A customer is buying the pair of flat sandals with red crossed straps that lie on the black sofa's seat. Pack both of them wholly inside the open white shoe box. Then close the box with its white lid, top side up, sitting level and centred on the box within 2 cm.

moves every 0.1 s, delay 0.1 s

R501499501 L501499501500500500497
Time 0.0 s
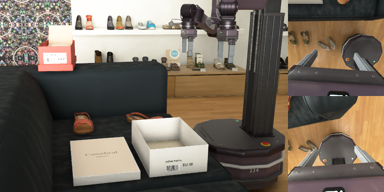C515 R555564710500600500486500599110e606538779 L585558620500600500486500599110e651476594

R500496502499501501500 L499503498496495503500
R498492504498504502500 L497508494490488508494
R498489506498506502500 L496511492487484511500e518516513
R498488507497506502500 L496512491486483513497e522522520
R497488506497506503500 L493511491487482514500e527526526
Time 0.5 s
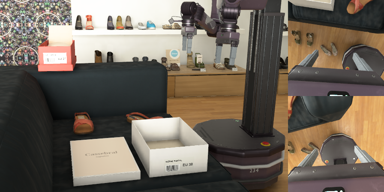C515 R554560712497600497494503600110e606538782 L583563616487597482464512592101e658482600

R497488506497506503500 L490509493488483515497e533530538
R498490505498505502500 L489507496490486513500e530520534
R499493504499503501500 L491503497493490510500e517499516
R499495503499502501500 L491501498495493508500e502482493
R499495503498502501500 L489500499495494508500e494478485
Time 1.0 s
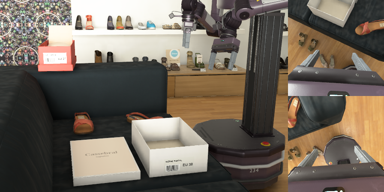C515 R553556714493600494501506600110e605537784 L578567614474589463441515579098e670490611

R499495503498503501500 L489500499495494507500e497490493
R500494503499503501500 L489500499500491506500e507522518
R500493504499503501500 L484500501506486506500e509558546
R499493504498503501500 L480501504509484505500e497578565
R498493504498504501500 L477501505510483505497e476580574
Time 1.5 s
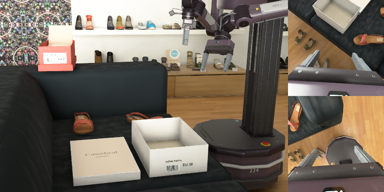C515 R553553715491599492506509599110e605537785 L571568614472587459425506565098e671498617

R498492504498504502500 L474499506511483504500e456574577
R498492504498503502500 L472499508510483504500e445556571
R499492504498504501500 L467498509511481504500e440540556
R499490505497505501500 L459497510512476503500e433529540
R498488506497505502500 L451496512514472503500e431518520
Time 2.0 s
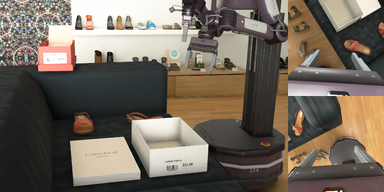C515 R551548717487598488515514598110e605536787 L551568618480594471405488529095e641535660

R498489506497506502500 L448495513514471502500e435510505
R497488506497506502500 L448494512513470502496e440503494
R498488506497505502500e497499505 L449495511511469501500e444498489
R498488505496505502500e495499506 L450495511511470500495
R498488506496506501500e497499505 L450494511511470499500
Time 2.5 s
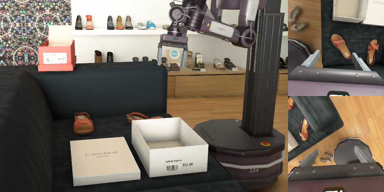C515 R550542720482597484524520595110e605536790 L525566625490598485404487474095e614537661

R498488506497506501500e499499503 L449494512510469498500
R498488506497506502500e500499502 L449494512509469497500
R499490505497505502500e500500501 L457495510507474498500
R500495503 L478497505503487499500
R501498501 L495499501
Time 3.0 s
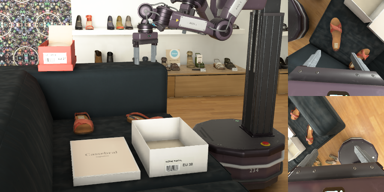C515 R548536723478595480532526591110e604535793 L500563632501600500431500428090e584527655

L501499500500500501500
hold
hold
L501500501500500501497
hold
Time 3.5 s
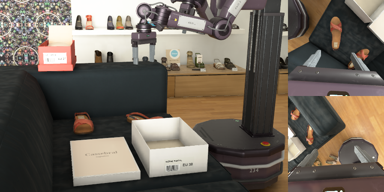C515 R548536723478595481532526591110e604535792 L500563632500600500431500427090e584527655

L501499500
hold
hold
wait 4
R501503501e500504499 L501503501e499503499
R501509501e500509499 L501508501e499508499
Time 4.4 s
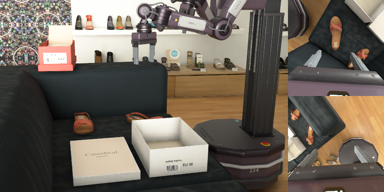C515 R549537723477595481532526591110e604536793 L500564632500600500431500427087e585528656

R501514500e499515498 L501513501e499514499
R501518500e499519498 L501518500e498518499
R501522500e501521499 L501522500e499520499
R501526500e504520501 L500526501e500520499
R501524501e503520500 L501523501e500519499
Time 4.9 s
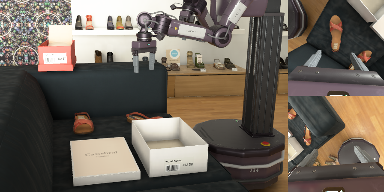C515 R549547723478596481532526591110e605544793 L500574632500600500431500427087e585536655

R501520501e500520499 L501519500e499519499
R501518500e499521498 L501518500e499519499
R501518500e499521497 L501518500e498519499
R501519500e499521498 L501519500e499519499
R501520501e500520499 L500520501e499519499
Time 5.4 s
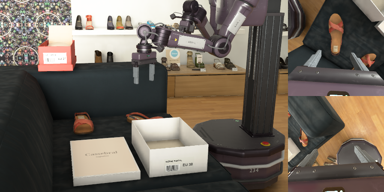C515 R549558723478595481532526591110e606555793 L500586632500600500431500427087e585547655

R501519501e499520498 L501519501e499519499
R501519500e499521498 L501519500e499519499
R500520500e500521498 L501520500e499519499
R500519500e499521497 L500518500e498519499
R501520500e500521498 L500519500e499519499
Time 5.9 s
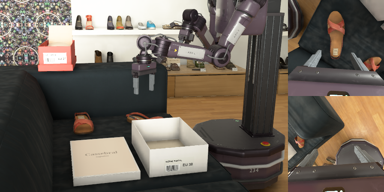C515 R549570723478595481532526591110e605566793 L500597632500600500431500427087e585558655

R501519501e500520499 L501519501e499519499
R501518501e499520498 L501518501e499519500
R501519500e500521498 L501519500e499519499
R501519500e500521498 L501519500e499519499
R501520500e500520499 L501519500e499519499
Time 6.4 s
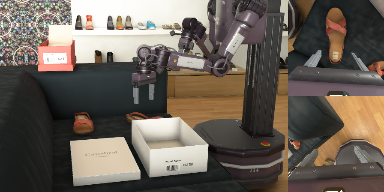C515 R549581723477595481532526591110e605577793 L500608632500600500431500427087e585570655

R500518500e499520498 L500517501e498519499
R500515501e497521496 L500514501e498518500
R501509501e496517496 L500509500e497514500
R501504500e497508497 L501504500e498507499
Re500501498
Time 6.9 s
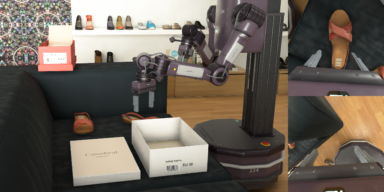C515 R549589723477595481532526591110e604588793 L500616632500600500431500427087e584580656

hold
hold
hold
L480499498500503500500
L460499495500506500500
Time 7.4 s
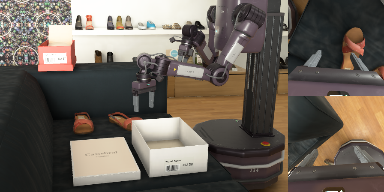C515 R549589723477595481532526591110e604588792 L499616632500600500431500428087e585580656

L453499494500507500500
L457502495500506500500
L475512497
L493524499500501501500
L500530500
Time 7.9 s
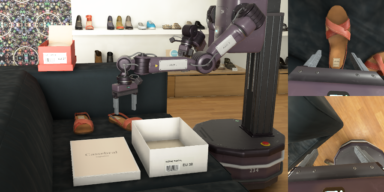C515 R549589723477595481532526591110e604588793 L479620630501600500424501435087e567565649

L501529500500500501469
L501522500
L501513500
L501505500
L503505502
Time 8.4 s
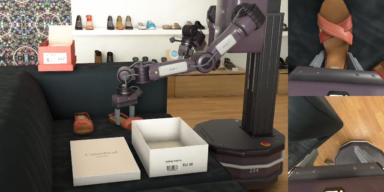C515 R549589723477595481532526591110e604588793 L478631629499600500424499435067e567564648

hold
hold
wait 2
L504485501
L506466498500501499500
L509457487500503499500
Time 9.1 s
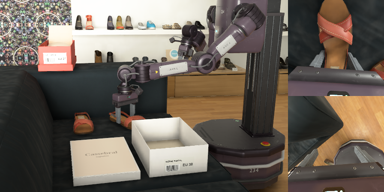C515 R549589723478596481532526591110e604588792 L479625629500600500424500435067e568566648

L516461478501506498500
L520466473501507498500
L521469471500507498500
L522473468500507498500
L523478466501507498500
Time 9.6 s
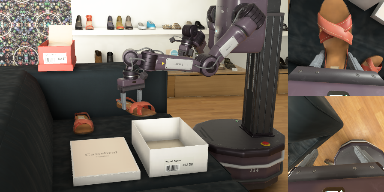C515 R549589723478595481532526591110e604588793 L488608616503600501417502444067e570567646

L524485464501507498500
L525490463500508499500
L527495461500509499500e505497485
L529499459500509499500e505496483
L529500458501508499500
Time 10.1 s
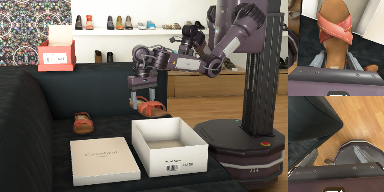C515 R549589723478595481532526591110e604588793 L501603594505600501410505458067e573567639

L529500457501508499500
L529500457500508500500
L529500458500508500500
L529501458500509499500
L530500457500509499500
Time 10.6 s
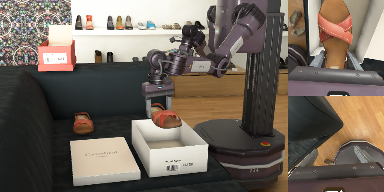C515 R549589723477595481532526591110e605588793 L517605567507600502403507475067e578563624

L529500458500508499500
L527500461500507500500
L517499476500505500500
L506498493
hold
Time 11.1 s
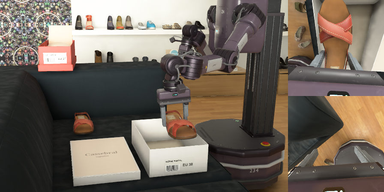C515 R549589723477595481532526591110e605588793 L528605550508600502401508486067e582557613

L500498502
hold
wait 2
L501498502
hold
hold
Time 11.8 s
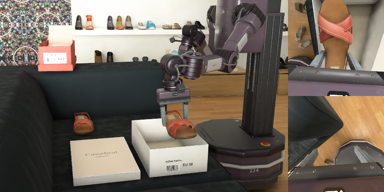C515 R549589723478595481532526591110e605588793 L528605551508600502401508486067e582557614

hold
L501510501e502497496
L502522501
L503527501
L504527501
L504532502
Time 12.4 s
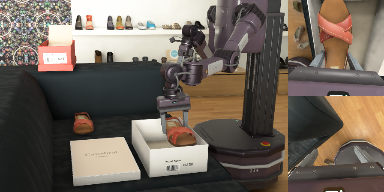C515 R549589723477595481532526591110e605588793 L528614551508600502401508486067e584557612

L503536502
L502529502
L501517501499500500510
L500507500499500500507
hold
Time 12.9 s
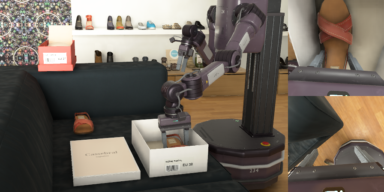C515 R549589723477595481532526591110e605588793 L529629551508600502401508486067e586557612

L500504500500500500500
hold
hold
hold
hold
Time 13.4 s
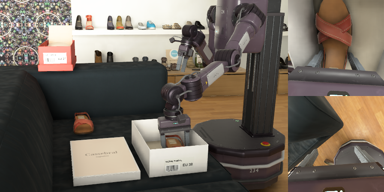C515 R549589722478596481532526591110e604588792 L529631551508600502401508486074e585557611

hold
hold
L499482501
L498466501
L498460500
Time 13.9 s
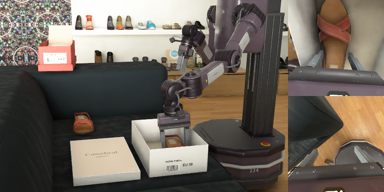C515 R549589723478596481532526591110e605588793 L528626551508600502401508486074e585557612

L497461501
L495462503
L491465506500501500490
L482473513500507504500
L473482522500514507480e487501511
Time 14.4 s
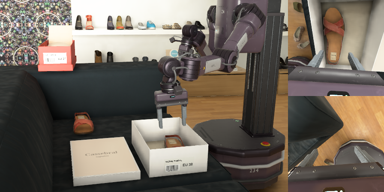C515 R549589723477595481532526591110e605588793 L524606552507600501401507488074e582557614

L467487527499516508500e486502513
L464488529498516508476e487502515
L463488530497517509500e487502516
L464488530497517509490
L464489530497517508500
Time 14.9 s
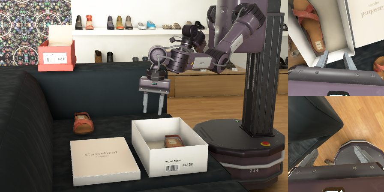C515 R549589723478595481532526591110e605588793 L506599568491600499402491519038e575558622

L463489530496516508490
L463489530496516508500
L464488530495517508490
L464488530494516508500
L464488530494516508500
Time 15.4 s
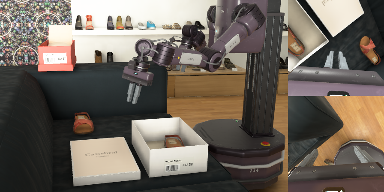C515 R549589723477595481532526591110e604588793 L486594585475597496416480550014e570558629

L464488529494516508500
L464487529493516508500
L464487530492515508500
L464488530492515508500
L464488530492515507500
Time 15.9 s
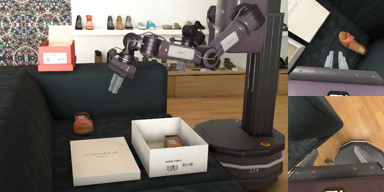C515 R549589723477595481532526591110e604588793 L463587604458591494441478577014e566555632

L464487529491515507500
L464486530490515508500
L465487530490514508500
L464487530489514507500
L464487529489514507500
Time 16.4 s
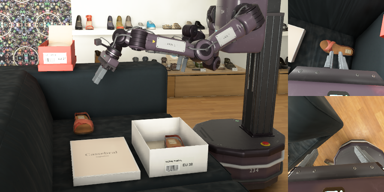C515 R549589723477595481532526591110e604588793 L443581621444583491468488594014e560547635

L464486529488513508500
L467487528489512507500
L480491517493507504500
hold
hold
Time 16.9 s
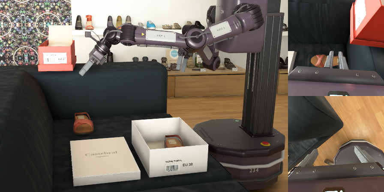C515 R549589723477595481532526591110e604588793 L430576632435576490484500599014e554539640

hold
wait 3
L502499500
hold
hold
hold
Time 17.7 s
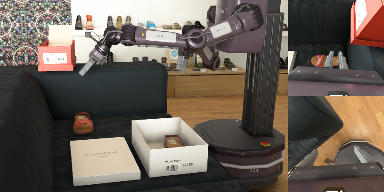C515 R549589723478595481532526591110e604588793 L430576632435575490484500599014e555540640

R501501501 L502500501
R501505501e499506498 L502505501e499503500
R500511500e498513497 L501511501e499509500
R500517500e499519497 L501517500e499515501
R501522500e501521499 L501521500e499519501
R501526500e503521501 L501525500e499521501
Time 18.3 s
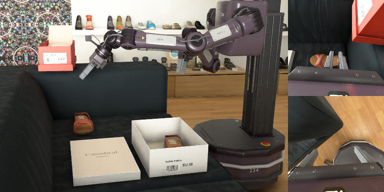C515 R549595723478596481532526591110e605595793 L430583632435576490484500599014e555547639

R500525500e503521500 L501524501e499521502
R500521501e501521499 L501521501e499520501
R501519501e499521498 L501519501e499519501
R501519500e499521498 L502519500e499519501
R501520500e500521498 L502519500e499519501
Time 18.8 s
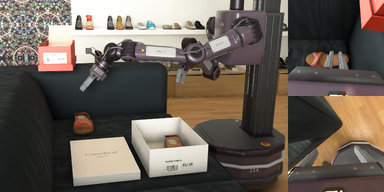C515 R549608723478595481532526591110e605607793 L430596632435575490484500599014e555559640

R501520500e500521498 L501519500e499519501
R501520500e500521498 L501520501e499519501
R500519500e499521498 L501519501e499519501
R500519500e500521498 L501518500e499519501
R501520500e500521498 L501519500e499519501
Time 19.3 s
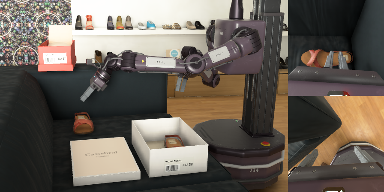C515 R549619723477595481532526591110e605616793 L430606632435575490484500599014e555568640

R501520501e500521498 L501519501e499519501
R500518501e499521498 L501518501e499519500
R500514500e496521496 L501513500e499517500
R501509500e496515496 L501507500e499511500
R501503500e499506497
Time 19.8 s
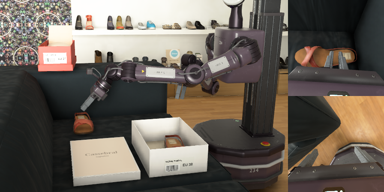C515 R549629723478595481532526591110e604628793 L430617632435575490484500599014e555579640

Re501500498
hold
hold
hold
L502517500
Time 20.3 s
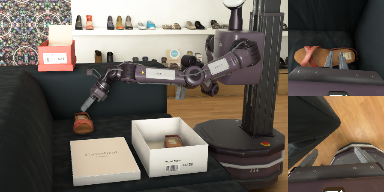C515 R549630723477595481532526591110e604629792 L430617632435575490484500599014e554580640

L502533499500501501500
L501533499
L502520500
L510509503
L521506505
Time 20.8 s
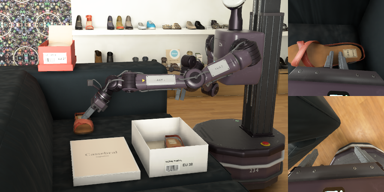C515 R549630723477595481532526591110e604629792 L431629632434574490485499599014e557586639

L533507505
L541507507
L544507507
L544507508
L544507508499500498500
